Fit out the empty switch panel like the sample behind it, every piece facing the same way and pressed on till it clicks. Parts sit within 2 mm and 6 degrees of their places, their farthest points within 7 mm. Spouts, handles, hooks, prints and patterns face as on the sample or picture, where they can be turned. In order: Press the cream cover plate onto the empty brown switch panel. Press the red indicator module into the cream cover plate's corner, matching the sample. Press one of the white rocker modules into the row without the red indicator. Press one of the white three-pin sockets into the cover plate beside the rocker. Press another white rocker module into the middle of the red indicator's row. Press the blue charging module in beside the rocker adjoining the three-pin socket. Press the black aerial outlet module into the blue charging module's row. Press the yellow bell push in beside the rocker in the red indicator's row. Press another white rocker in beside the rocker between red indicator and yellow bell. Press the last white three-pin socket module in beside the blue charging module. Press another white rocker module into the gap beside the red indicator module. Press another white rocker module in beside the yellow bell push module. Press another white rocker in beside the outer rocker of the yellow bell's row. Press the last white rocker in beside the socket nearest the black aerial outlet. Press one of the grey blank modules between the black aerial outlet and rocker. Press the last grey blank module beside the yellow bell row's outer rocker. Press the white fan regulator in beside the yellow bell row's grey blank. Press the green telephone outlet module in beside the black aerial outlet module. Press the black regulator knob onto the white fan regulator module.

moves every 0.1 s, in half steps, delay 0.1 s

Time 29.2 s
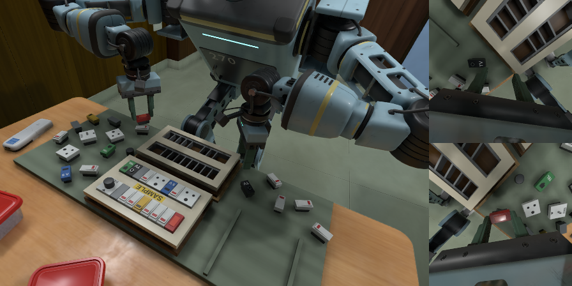C539 R449605408500600500413500450042e386544450 L526608369499600499487501599053e594553333

R603500422500466500500 L563518480500472498500
R595500429500466500500 L522508492
R559500457498478498500 L500500498500498500500
R521500484
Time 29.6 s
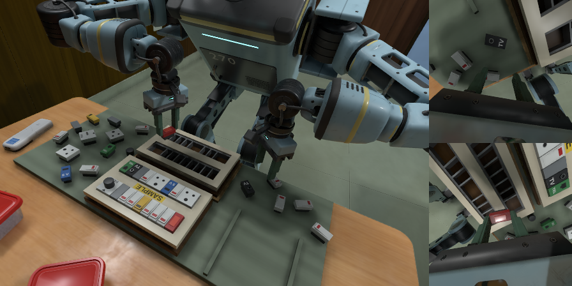C539 R473605389499600501429500429042e401545421 L541612364500600500465500594053e613552339

hold
hold
L500502500
R500502502 L500502500
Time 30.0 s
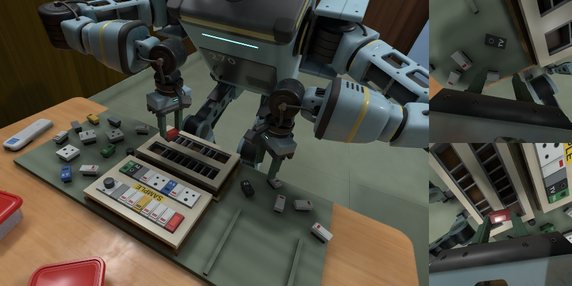C539 R473605388500600500430500428042e403546418 L541612365500600500464500593053e613552339

Re502490502 L500502500e500490502
R498502500e503484507 Le501482506
Re506484509 Le500480508
Re506484509 Le500480510
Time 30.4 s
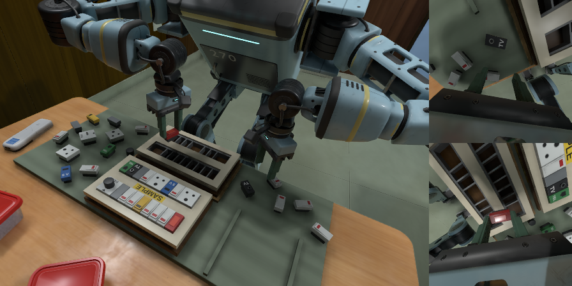C539 R473605389500600500430500428042e403544419 L541612364500600500464500593053e613550340

Re508480510 L500504500e500478512
Re510478512 L500502500e500474512
R502502500e510478512 Le500472512
Re510476512 Le500472512
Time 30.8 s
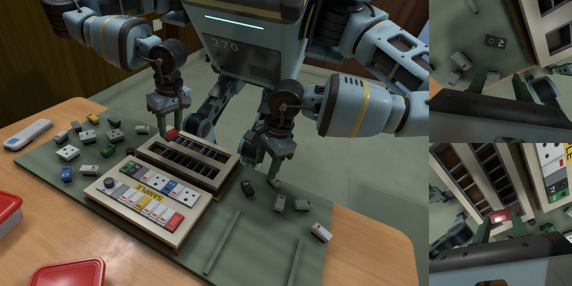C539 R473605389500600500430500428042e405540422 L540612364500600500464500593053e613545342

Re512474512 Le498472512
R500500500e510476510 Le498474512
Re509480508 L502500500e498478510
R500498500e507484507 L500498500e498482508
